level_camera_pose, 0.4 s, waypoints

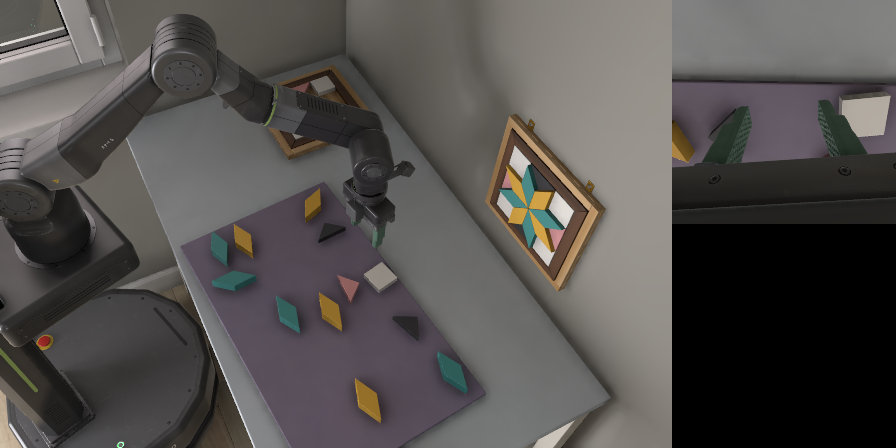R 61 1107 818, 0 100 1, 60 1 -80, 60. Base. Camera 1169, 0 80 60, 100 0 0
R515777454500600501560501420060 B500500500

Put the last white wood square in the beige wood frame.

R522779434500600500562501421060
